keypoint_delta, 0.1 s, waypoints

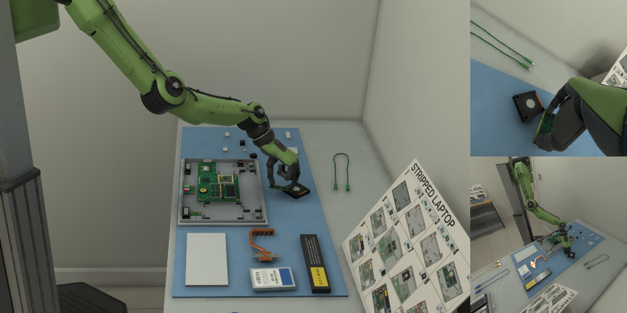R 170 925 1482, 0 100 -7, 96 -2 -28, 28, tips 15 17 124, 15 74 125, 7 44 65, -10 42 58. Base. Camera 978, 2 49 87, 100 -4 0

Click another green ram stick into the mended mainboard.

R499500498516499499487499507t501508499i501493499m500500500r500499500 B500500500
